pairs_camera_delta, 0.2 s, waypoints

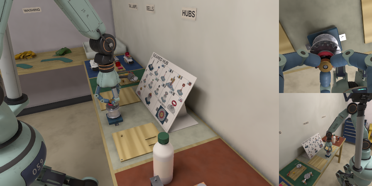R -117 41 771, 6 87 48, -46 45 -77, 19, tips 0 -17 132, 15 9 132, -15 9 132. Base. Camera 490, -6 -87 -48

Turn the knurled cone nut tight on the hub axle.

position x=+0 y=+0 z=+0 rotation rx=-3.2 ry=-46.8 rz=-26.0 grip=+8 thumb thumb_x=+0 thumb_y=-4 thumb_z=+0 index index_x=+3 index_y=+1 index_z=+0 middle middle_x=-3 middle_y=+2 middle_z=+0 | base forward=-1 left=+1 turn_left=+0.0
